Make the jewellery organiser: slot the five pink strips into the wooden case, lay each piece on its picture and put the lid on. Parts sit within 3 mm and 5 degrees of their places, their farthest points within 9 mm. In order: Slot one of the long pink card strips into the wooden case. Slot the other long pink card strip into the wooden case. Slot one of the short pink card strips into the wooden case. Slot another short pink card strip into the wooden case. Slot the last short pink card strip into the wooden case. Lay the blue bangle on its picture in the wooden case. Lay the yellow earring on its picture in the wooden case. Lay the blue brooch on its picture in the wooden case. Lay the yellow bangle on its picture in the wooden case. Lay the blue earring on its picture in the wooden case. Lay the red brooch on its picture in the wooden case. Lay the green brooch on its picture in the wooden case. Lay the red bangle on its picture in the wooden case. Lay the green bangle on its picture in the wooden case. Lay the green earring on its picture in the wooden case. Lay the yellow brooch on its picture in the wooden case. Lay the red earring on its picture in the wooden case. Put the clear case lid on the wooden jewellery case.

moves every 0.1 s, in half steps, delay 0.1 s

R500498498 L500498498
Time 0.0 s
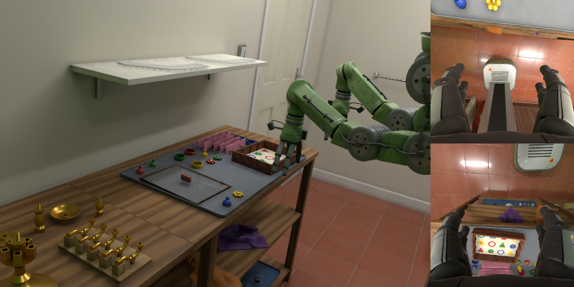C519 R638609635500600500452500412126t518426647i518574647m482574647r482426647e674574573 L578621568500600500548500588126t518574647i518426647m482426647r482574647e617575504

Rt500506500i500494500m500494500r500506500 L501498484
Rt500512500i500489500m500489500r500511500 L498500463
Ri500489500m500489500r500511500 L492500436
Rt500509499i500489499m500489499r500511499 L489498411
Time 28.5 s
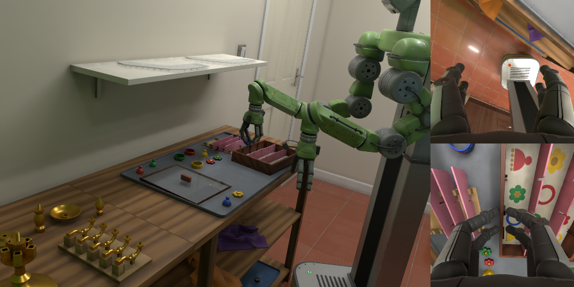C519 R558644693499600502581502441012t518486647i518514647m482514646r482487647e635601689 L598642588500600500505500600126t518574647i518426647m482426647r482574647e672599590

R440504545496492499500
R456502533
R470500521500498502500
R486500510500498502500
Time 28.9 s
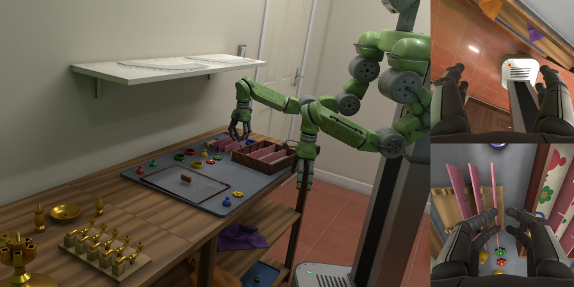C519 R546645701501600499584499445012t518486647i518514647m482514646r482486647e622596694 L598642589500600500505500600126t518574647i518426647m482426647r482574647e672599590

hold
R502500500
hold
R502502500
R498518500
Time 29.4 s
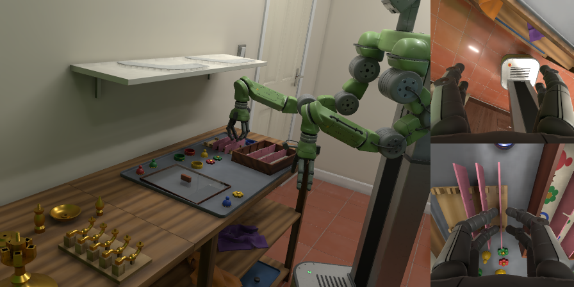C519 R545645702500600499584500446012t518486647i518514647m482514646r482486647e620595694 L598642588500600500505500600126t518574647i518426647m482426647r482574647e672599590

R494532499502502500500t500503500i500496500m500498501r500504500
R494526497t500506500i500494500m500496501r500506500
R498512498
R502504500t500506500i500494500m500494500r500507500
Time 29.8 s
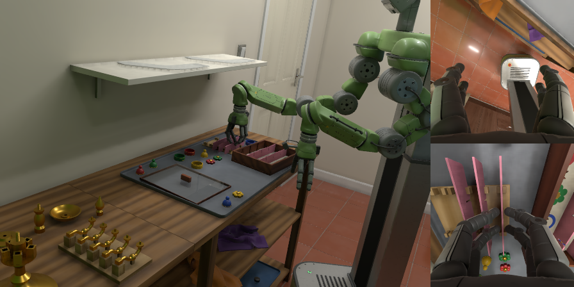C519 R543650702500600500584500445005t518490647i518510647m482512647r482489647e620597694 L598642588500600500505500600126t518574647i518426647m482426647r482574647e672599590

Rt500505500i500494500m500494500
R502500500t500502499i500497499m500497499r500503499
Rt500506497i500490495m500491496r500509495
R502502500t500511494i500483490m500484491r500517491
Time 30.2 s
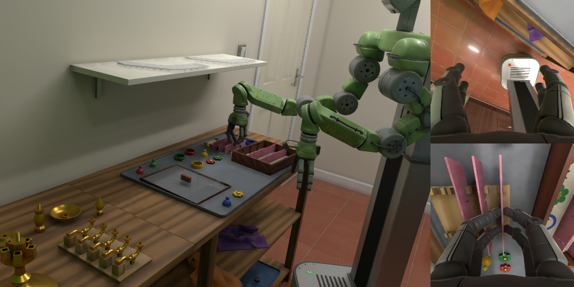C519 R544650702500600500584500445000t518492647i518508648m482509648r482492648e620597694 L598642588500600500505500600126t518574647i518426647m482426647r482574647e672599590

Rt500514492i500479488m500481489r500520488
Ri500480489r500519489
Rt500513493i500481490m500482491r500519490
R502494500
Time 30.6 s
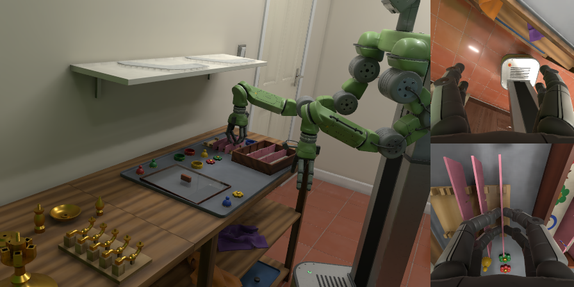C519 R544651702500600500584500445000t518494646i518507646m482507646r482494646e620597694 L598642588500600500505500600126t518574647i518426647m482426647r482574647e672599590

R502488500
R502482500
R502476498
R502464498503498507500
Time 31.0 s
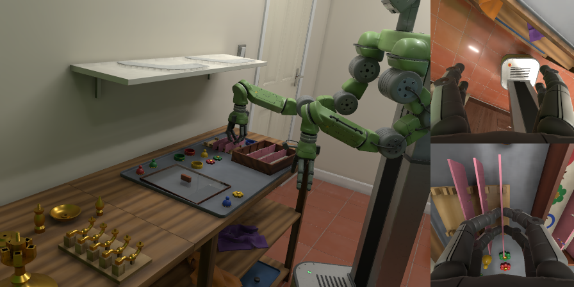C519 R544649702500600500584500445000t518493646i518507646m482507646r482494646e620597694 L598642588500600500505500600126t518574647i518426647m482426647r482574647e672599590

R505452497510496514500e524494490 Le498502500
R515450496510490514500
R530460493505476507500
R540478490499466496500
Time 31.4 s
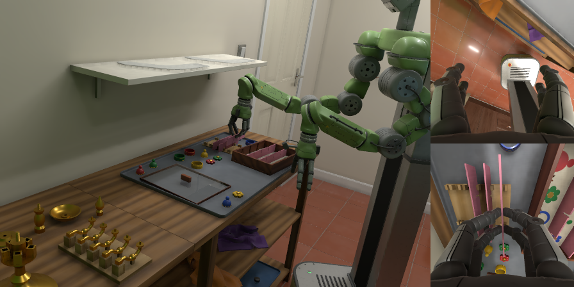C519 R545640702492600505586509450000t518493646i518507646m482507646r482494646e624595693 L598642588500600500505500600126t518574647i518426647m482426647r482574647e672599590

R542490489496462489500
R542498489496462487500
R542500489496462489500
R544498489497462493500
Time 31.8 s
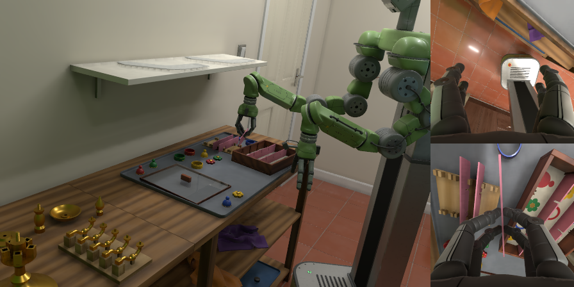C519 R554638700497600501597503474000t518493646i518507646m482507646r482494646e629594692 L598642589500600500505500600126t518574647i518426647m482426647r482574647e672599590

R546498489499460496500
R547498488500460498500
R547500488500460498500
R547500488500460498500
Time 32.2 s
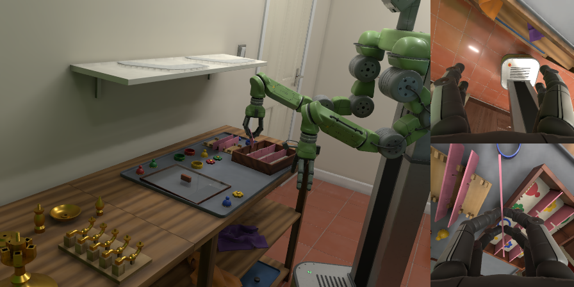C519 R563638697499600500600501502000t518493646i518507646m482507646r482494646e637594691 L598642588500600500505500600126t518574647i518426647m482426647r482574647e672599590

R544500489500460500500
R544500489500460500500
R546500489500460498500
R544498489500460498500e537508496
